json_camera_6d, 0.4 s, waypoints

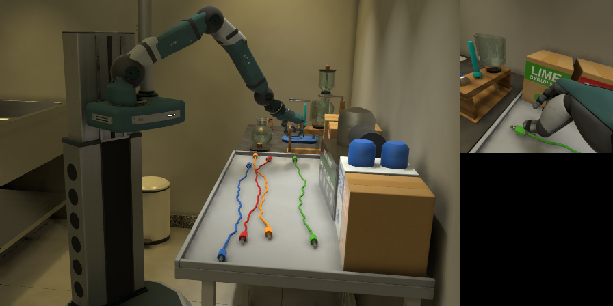R 260 -80 2059, 8 72 69, 99 1 -12, 17, tips 15 24 124, 15 69 125, 6 44 75. Base. Camera 540, 2 -97 -24
{"arm": {"position": [0.260, -0.080, 2.059], "rotation": [0.094, -0.697, 0.711, 0.992, 0.007, -0.124], "gripper": 0.017, "thumb": [0.015, 0.024, 0.124], "index": [0.015, 0.069, 0.125], "middle": [0.006, 0.044, 0.075]}, "base": [0.000, 0.000, 0.000]}

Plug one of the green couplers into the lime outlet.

{"arm": {"position": [0.261, -0.009, 2.079], "rotation": [0.095, -0.700, 0.708, 0.992, 0.008, -0.125], "gripper": 0.017, "thumb": [0.015, 0.024, 0.124], "index": [0.015, 0.069, 0.125], "middle": [0.006, 0.044, 0.075]}, "base": [0.000, 0.000, 0.000]}
